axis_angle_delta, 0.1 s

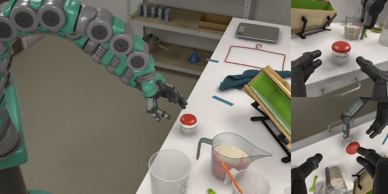R 648 -434 130, 37 -12 -92, 81 53 26, 76, tips 0 -47 146, 12 46 147, -12 46 147. L 716 -375 59, 44 -86 -27, -89 -46 0, 77, tips 0 46 145, 12 -48 147, -12 -48 147. Camera 230 -1386 956, 27 75 -60, 94 -35 -1

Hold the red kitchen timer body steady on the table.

right position: 0.0 -0.1 0.0; rotation: -0.37 0.11 0.92 26.0; gripper: 7.6; thumb: 0.0 0.0 0.0; index: 0.0 0.0 0.0; middle: 0.0 0.0 0.0
left position: 1.2 -3.2 -2.5; rotation: 0.58 0.55 0.60 0.1; gripper: 7.7; thumb: 0.0 0.3 0.0; index: 0.0 0.1 0.0; middle: 0.0 0.1 0.0
